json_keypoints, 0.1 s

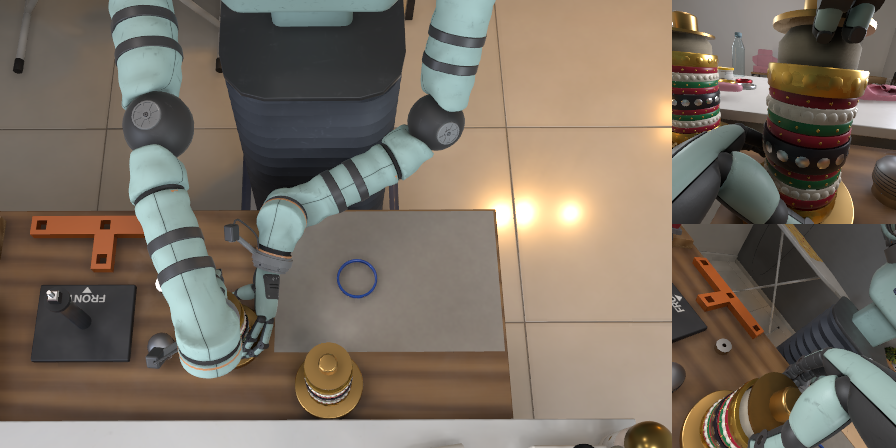R 544 -140 162, 7 1 -100, -99 -11 -7, 58, tips 13 7 105, 18 78 106, 4 76 105. L 534 -130 29, 40 -68 -61, -89 -44 -10, 81, tips 13 7 103, 17 -86 105, 4 -86 105. Base. Camera 848 33 1283, -37 0 -93, 1 100 0
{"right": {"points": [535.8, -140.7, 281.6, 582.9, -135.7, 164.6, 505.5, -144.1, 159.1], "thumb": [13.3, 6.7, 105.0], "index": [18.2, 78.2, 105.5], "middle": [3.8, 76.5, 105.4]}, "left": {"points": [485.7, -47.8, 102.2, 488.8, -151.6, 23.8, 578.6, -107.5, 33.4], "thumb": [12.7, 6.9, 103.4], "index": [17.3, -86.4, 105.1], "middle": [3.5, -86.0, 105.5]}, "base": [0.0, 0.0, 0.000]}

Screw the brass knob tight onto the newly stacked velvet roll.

{"right": {"points": [534.6, -137.4, 281.5, 572.8, -149.3, 164.1, 513.1, -130.9, 159.5], "thumb": [13.0, 15.3, 105.0], "index": [17.1, 68.8, 105.7], "middle": [3.8, 73.2, 105.2]}, "left": {"points": [486.8, -47.7, 99.4, 495.8, -148.4, 21.8, 572.6, -110.6, 29.1], "thumb": [11.6, 2.3, 103.6], "index": [17.2, -86.3, 105.1], "middle": [1.0, -78.3, 106.4]}}
